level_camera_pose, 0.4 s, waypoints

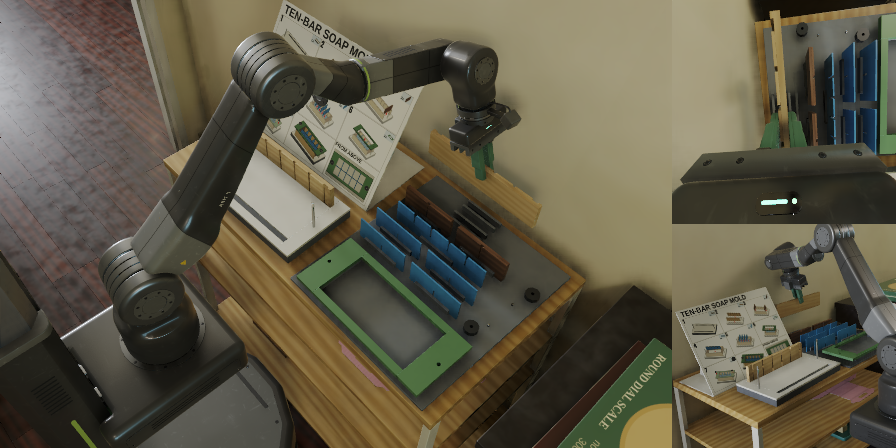R 284 932 881, 24 95 -22, -75 3 -66, 12. Base. Camera 1824, 0 78 63, 100 0 0
R571733470524595478425503434012 B500500500

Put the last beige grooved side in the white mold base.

R551723463524595478425504434000
